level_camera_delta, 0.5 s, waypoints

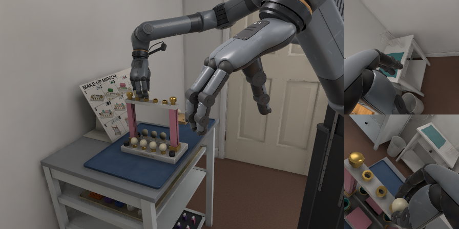R -117 305 963, 7 98 17, -19 18 -97, 19, tips 16 27 123, 25 63 124, 6 61 124, -14 43 56. L 82 147 353, 0 100 0, 96 0 28, 96, tips 17 13 122, 29 -106 123, 6 -107 125, -18 -107 121. Camera 1346, -2 38 92, 100 4 0

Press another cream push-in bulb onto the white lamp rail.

R501494499500500499485t504529490i499487496m500487494r500499500 L497500501500500500500
